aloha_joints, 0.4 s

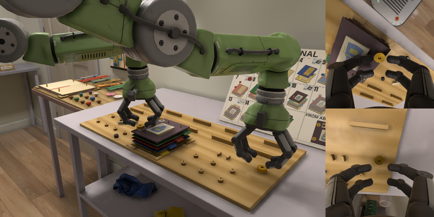R joints 12 -17 70 32 143 109 -144, 458 -283 844, -9 -1 -100, 13 -99 0, 32, tips 18 -24 131, 18 24 131, -18 24 130, -18 -23 131. L joints -26 -38 69 63 32 -112 7, 387 66 868, 7 5 -100, -56 83 0, 27, tips 19 21 130, 18 -21 131, -18 -20 130, -18 21 130. Torso joints 807. Base. Camera -100 -529 1183, 66 68 -33, 71 -70 -2
[-0.460, -0.655, 1.197, 1.096, 0.564, -1.949, 0.116, 0.21, 0.019, 0.021, 0.130, 0.018, -0.021, 0.131, -0.018, -0.020, 0.130, -0.018, 0.021, 0.130, 0.204, -0.293, 1.215, 0.556, 2.502, 1.903, -2.519, 0.25, 0.018, -0.024, 0.131, 0.018, 0.024, 0.131, -0.018, 0.024, 0.130, -0.018, -0.023, 0.131, 0.807, 0.000, 0.000, 0.000]

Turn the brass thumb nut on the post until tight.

[-0.462, -0.701, 1.338, 0.948, 0.579, -1.988, 1.071, 0.21, 0.019, 0.021, 0.130, 0.018, -0.021, 0.131, -0.018, -0.021, 0.130, -0.018, 0.021, 0.130, 0.204, -0.293, 1.215, 0.556, 2.502, 1.903, -2.519, 0.25, 0.018, -0.024, 0.131, 0.018, 0.024, 0.131, -0.018, 0.023, 0.130, -0.018, -0.023, 0.131, 0.807, 0.000, 0.000, 0.000]
